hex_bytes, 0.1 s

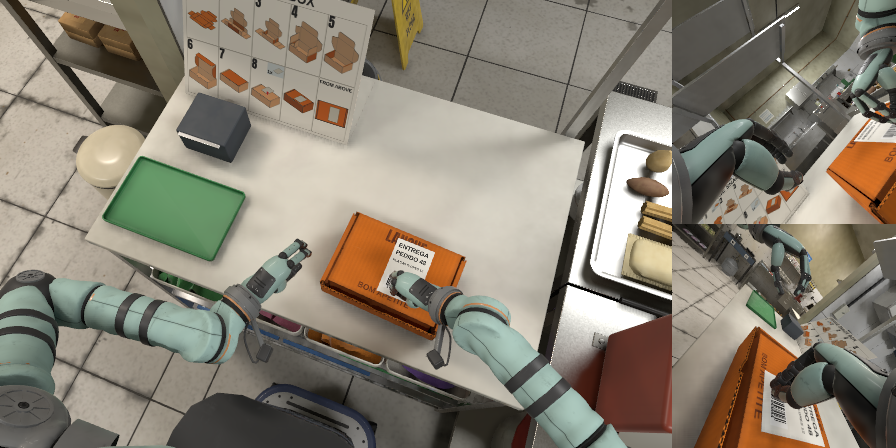R 98 885 226, -19 96 19, -68 -26 68, 0, tips 12 36 103, 18 42 106, 3 42 105. L -75 804 262, 45 71 54, -45 71 -54, 20, tips 12 -23 105, 17 -55 105, 4 -56 105. Base. Camera 978, -2 93 38, 100 2 0

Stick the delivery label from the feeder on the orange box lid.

7D57BF7667F97DD8388168017807F78008677E680C87C7E6800800800800800800BE3800800800800800800800800800800800800
